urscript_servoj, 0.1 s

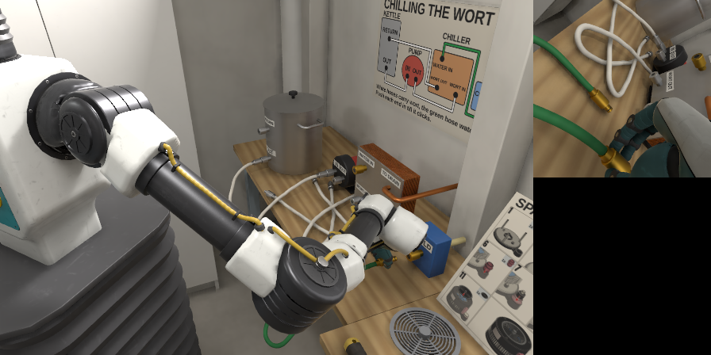R joints -9 58 89 82 -42 -64, 415 -507 75, 25 -19 -95, 72 69 5, 14, tips 15 31 124, 23 60 126, 6 60 125, -10 43 56, -22 42 51. Torso joints 405. Base. Camera -308 -612 726, 75 43 -51, 47 -88 -5
servoj([-0.1582, 1.0040, 1.5453, 1.4325, -0.7252, -1.1140])
rq_move(219)
set_thumb([0.015, 0.031, 0.124])
set_index([0.023, 0.060, 0.126])
set_middle([0.006, 0.060, 0.125])
set_ring([-0.010, 0.043, 0.056])
set_little([-0.022, 0.042, 0.051])
set_torso([0.405])
set_base([0.000, 0.000, 0.0000])

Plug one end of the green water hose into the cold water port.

servoj([0.0281, 0.9137, 1.3536, 1.4579, -0.8861, -1.3045])
rq_move(254)
set_thumb([0.017, 0.056, 0.115])
set_index([0.021, 0.048, 0.121])
set_middle([0.005, 0.047, 0.119])
set_base([0.000, 0.000, 0.0002])
